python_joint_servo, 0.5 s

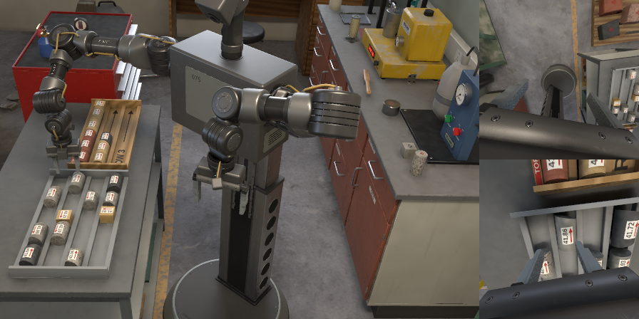R joints 80 76 -113 112 -60 -14 75, 346 -499 926, 0 0 -100, -73 68 0, 59. L joints 133 39 -111 135 -71 28 -155, 385 247 1242, 0 0 -100, 34 -94 0, 110. Torso joints 877. Base. Camera 1143 855 2128, -64 -47 -61, -62 78 5
right.servo_j([1.388, 1.329, -1.964, 1.948, -1.047, -0.237, 1.313])
right.gripper.move(0.059)
left.servo_j([2.330, 0.677, -1.941, 2.364, -1.241, 0.495, -2.701])
left.gripper.move(0.110)
torso.move(0.877)
base.move(0.000, 0.000, 0.000)

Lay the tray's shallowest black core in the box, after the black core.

right.servo_j([1.432, 0.927, -1.926, 1.662, -1.115, -0.121, 1.522])
left.servo_j([2.331, 0.678, -1.941, 2.365, -1.241, 0.498, -2.701])
